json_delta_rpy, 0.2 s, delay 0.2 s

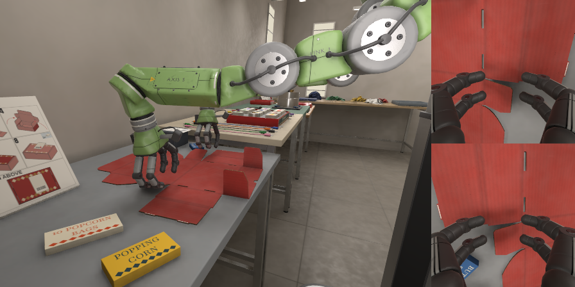R 602 -182 41, -12 23 -97, 11 97 22, 55, tips 18 -35 135, 18 35 136, -18 35 135, -18 -36 136. L 629 161 43, -16 -21 -96, 5 97 -22, 54, tips 18 35 136, 18 -35 135, -18 -36 135, -18 36 135. Base. Camera 344 706 300, 24 -94 -25, -97 -25 2

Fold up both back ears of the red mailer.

{"right": {"position": {"x": 0.8, "y": 11.6, "z": -2.8}, "rotation": {"roll": -2.3, "pitch": -2.1, "yaw": 0.1}, "grip": 0.41, "thumb": {"thumb_x": 0.0, "thumb_y": 1.9, "thumb_z": -3.1}, "index": {"index_x": 0.0, "index_y": -2.9, "index_z": -4.2}, "middle": {"middle_x": 0.0, "middle_y": -2.9, "middle_z": -4.2}, "ring": {"ring_x": 0.0, "ring_y": 3.1, "ring_z": -3.9}}}
